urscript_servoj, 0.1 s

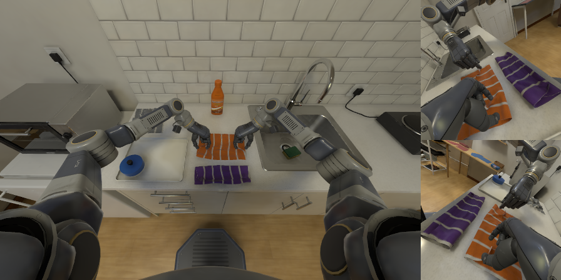R joints 34 65 -74 55 99 -86 -70, 518 -156 966, -21 0 -98, 1 100 0, 19, tips 15 23 125, 15 70 125, 6 44 74, -10 41 66, -22 39 59. L joints 22 71 -87 54 111 -72 -62, 519 40 966, -21 1 -98, 1 100 0, 18, tips 15 -24 124, 15 -70 125, 7 -43 74, -10 -41 66, -21 -39 60. Torso joints 685. Base. Head 0 52. Camera 110 -1 1540, 62 0 -78, 0 -100 0
servoj([0.6004, 1.1277, -1.2993, 0.9598, 1.7306, -1.5007, -1.2256]) # right
rq_move(205) # right
set_thumb([0.015, 0.023, 0.125]) # right
set_index([0.015, 0.070, 0.125]) # right
set_middle([0.006, 0.044, 0.074]) # right
set_ring([-0.010, 0.041, 0.066]) # right
set_little([-0.022, 0.039, 0.059]) # right
servoj([0.3778, 1.2395, -1.5195, 0.9501, 1.9382, -1.2596, -1.0828]) # left
rq_move(207) # left
set_thumb([0.015, -0.024, 0.124]) # left
set_index([0.015, -0.070, 0.125]) # left
set_middle([0.007, -0.043, 0.074]) # left
set_ring([-0.010, -0.041, 0.066]) # left
set_little([-0.021, -0.039, 0.060]) # left
set_torso([0.685])
set_base([0.000, 0.000, 0.0000])
set_head([-0.0012, 0.8995])

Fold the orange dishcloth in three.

servoj([0.6202, 1.1145, -1.3062, 0.9933, 1.7231, -1.4934, -1.2151]) # right
rq_move(206) # right
set_ring([-0.010, 0.041, 0.065]) # right
servoj([0.3974, 1.2320, -1.5307, 0.9838, 1.9375, -1.2426, -1.0769]) # left
rq_move(208) # left
set_torso([0.687])
set_base([0.000, 0.000, 0.0003])
